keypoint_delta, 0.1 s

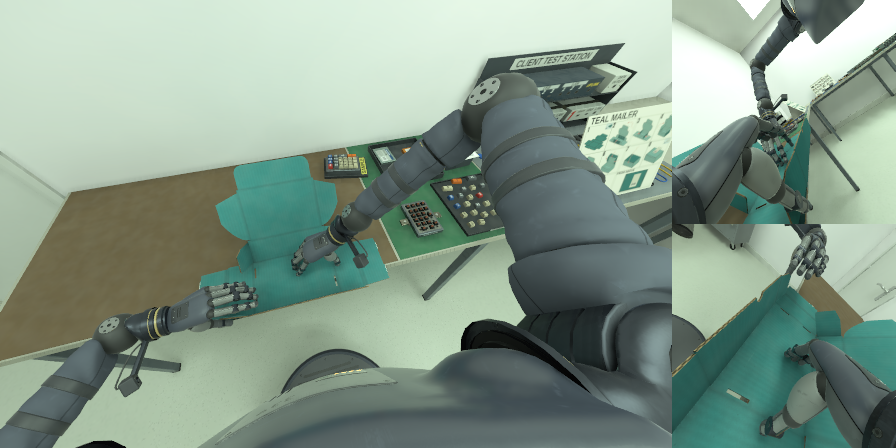R -54 609 287, -3 100 1, -97 -2 -24, 96, tips 15 -11 122, 21 106 124, 4 107 125, -13 107 122, -28 104 103. L -228 555 144, 66 71 23, -67 70 -23, 96, tips 15 12 123, 21 -106 124, 4 -106 125, -13 -107 122, -28 -104 102. Base. Head -15 54. Camera 1426, 0 81 59, 100 0 0

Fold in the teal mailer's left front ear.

R498513500505497498505502499t503503501i500500500m499503502r499500500l500501499 L503501549501499498501499500t499500500i500500500r500500500l500500500 B500500500
